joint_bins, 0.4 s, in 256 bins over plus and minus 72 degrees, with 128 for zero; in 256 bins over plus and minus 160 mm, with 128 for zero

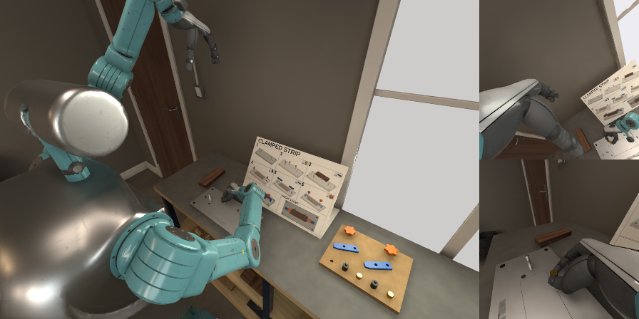R joints 41 2 -35 58 69 -55 -8, 506 65 30, -38 58 -72, 83 56 1, 2, tips 17 35 123, 17 60 125, 7 45 62. L joints 134 -1 -57 49 68 -115 46, 479 31 640, 0 0 -100, -100 0 0, 96, tips 15 12 123, 21 -106 124, 4 -106 125. Torso joints 347. Base. Camera -19 -474 760, 64 52 -56, 58 -81 -7

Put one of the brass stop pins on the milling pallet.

128 128 128 128 128 128 128 15 127 116 131 127 140 132 128 128 128 128 128 128 128 128 128 128 255 128 128 128 128 128 128 128 128 128 128 128 128 128
